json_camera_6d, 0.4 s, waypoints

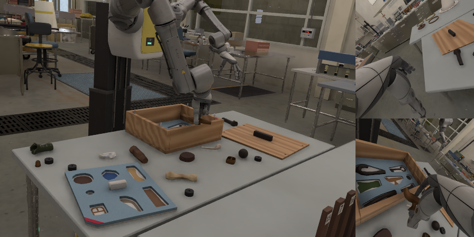R 80 12 1324, -8 95 31, 27 -28 92, 27, tips 15 21 124, 17 81 127, 7 48 68, -12 47 60. L 301 -256 1977, -10 95 30, -89 -22 40, 104, tips 9 10 133, 25 -112 135, 6 -113 135, -11 -113 131. Base. Camera 529, 10 -95 -30
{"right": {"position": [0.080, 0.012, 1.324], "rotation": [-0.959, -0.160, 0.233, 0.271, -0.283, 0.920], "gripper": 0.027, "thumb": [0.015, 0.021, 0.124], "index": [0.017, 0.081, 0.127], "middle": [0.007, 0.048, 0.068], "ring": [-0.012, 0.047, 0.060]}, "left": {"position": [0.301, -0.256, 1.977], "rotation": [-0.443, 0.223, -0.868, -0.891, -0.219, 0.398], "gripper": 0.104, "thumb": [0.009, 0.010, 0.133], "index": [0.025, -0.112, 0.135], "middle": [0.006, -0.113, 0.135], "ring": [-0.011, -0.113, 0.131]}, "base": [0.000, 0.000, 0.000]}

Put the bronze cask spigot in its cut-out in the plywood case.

{"right": {"position": [0.045, -0.016, 1.400], "rotation": [-0.965, -0.010, -0.264, -0.244, -0.344, 0.907], "gripper": 0.012, "thumb": [0.017, 0.050, 0.117], "index": [0.021, 0.052, 0.117], "middle": [0.007, 0.048, 0.068], "ring": [-0.012, 0.047, 0.060]}, "left": {"position": [0.302, -0.256, 1.977], "rotation": [-0.443, 0.222, -0.869, -0.891, -0.220, 0.398], "gripper": 0.104, "thumb": [0.009, 0.010, 0.133], "index": [0.025, -0.112, 0.135], "middle": [0.006, -0.113, 0.135], "ring": [-0.011, -0.113, 0.131]}, "base": [0.000, 0.000, 0.000]}
